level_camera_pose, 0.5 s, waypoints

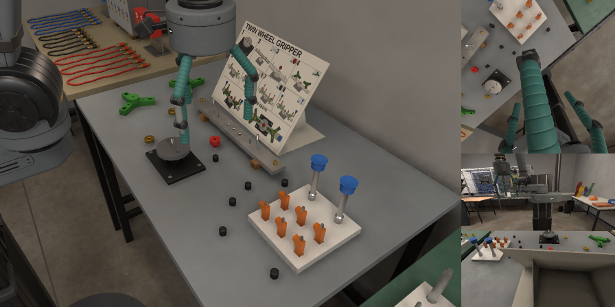R -43 341 520, 0 100 0, 56 0 -83, 128. Base. Camera 1523, 0 63 78, 100 0 0
R489585380500600500556500417128 B500500500

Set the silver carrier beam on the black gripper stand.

R489616380
